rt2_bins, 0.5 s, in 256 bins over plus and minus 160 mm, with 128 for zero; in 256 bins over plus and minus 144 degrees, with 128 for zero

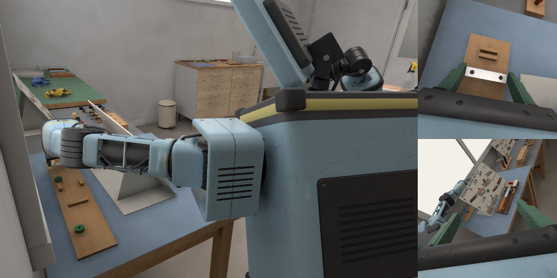R 368 -71 418, 40 84 -37, 78 -52 -34, 110. L 636 695 39, 60 22 -77, 34 -94 0, 79. Base. Camera -413 419 567, 88 -27 -39, -26 -96 7

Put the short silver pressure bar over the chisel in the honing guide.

0 128 128 128 128 128 128 0 132 126 210 128 128 128 95 128 128 128
